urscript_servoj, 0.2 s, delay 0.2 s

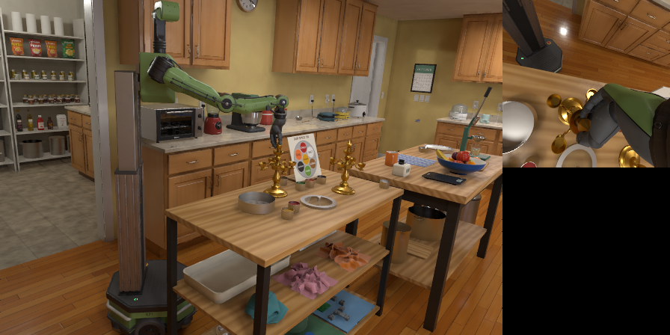R joints 61 -3 39 -99 -100, 657 -175 268, 13 -57 -81, -17 79 -58, 27, tips 14 22 124, 24 63 125, 6 66 126, -10 40 60. Torso joints 929. Base. Camera 218 -1988 640, 16 95 -26, 99 -15 5
servoj([1.0567, -0.0449, 0.6757, -1.7304, -1.7499])
rq_move(182)
set_thumb([0.014, 0.022, 0.124])
set_index([0.024, 0.063, 0.125])
set_middle([0.006, 0.066, 0.126])
set_ring([-0.010, 0.040, 0.060])
set_torso([0.929])
set_base([0.000, 0.000, 0.0000])

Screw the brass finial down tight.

servoj([1.1208, -0.0227, 0.5483, -1.6129, -1.1296])
rq_move(222)
set_thumb([0.015, 0.031, 0.122])
set_index([0.023, 0.058, 0.123])
set_middle([0.006, 0.059, 0.123])
set_ring([-0.010, 0.041, 0.057])
set_base([0.000, 0.000, 0.0003])
